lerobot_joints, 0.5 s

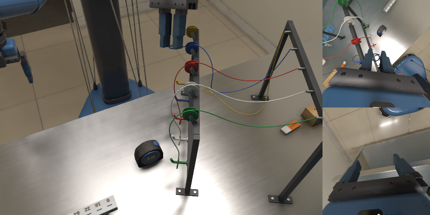R joints 27 -8 122 0 -109 -27, 355 -358 95, 8 -5 -100, 0 100 -5, 94. L joints -16 23 114 4 -109 141, 578 53 278, 43 -20 -88, -79 -56 -26, 24. Torso joints 772. Base. Camera 1057 -152 659, -61 23 -76, 35 94 0
{"right_j1.pos": 27.1, "right_j2.pos": -8.3, "right_j3.pos": 122.2, "right_j4.pos": -0.3, "right_j5.pos": -108.7, "right_j6.pos": -27.3, "right_grip.pos": 100, "left_j1.pos": -16.2, "left_j2.pos": 22.9, "left_j3.pos": 114.2, "left_j4.pos": 4.5, "left_j5.pos": -108.9, "left_j6.pos": 141.1, "left_grip.pos": 26, "t1.pos": 772.5, "forward.pos": 0.0, "left.pos": 0.0, "turn_left.pos": 0.0}

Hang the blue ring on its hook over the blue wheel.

{"right_j1.pos": 27.1, "right_j2.pos": -8.3, "right_j3.pos": 122.2, "right_j4.pos": -0.3, "right_j5.pos": -108.7, "right_j6.pos": -27.3, "right_grip.pos": 100, "left_j1.pos": -27.2, "left_j2.pos": 23.2, "left_j3.pos": 106.2, "left_j4.pos": -17.7, "left_j5.pos": -108.1, "left_j6.pos": 138.8, "left_grip.pos": 17, "t1.pos": 772.4, "forward.pos": 0.2, "left.pos": 0.1, "turn_left.pos": 0.0}
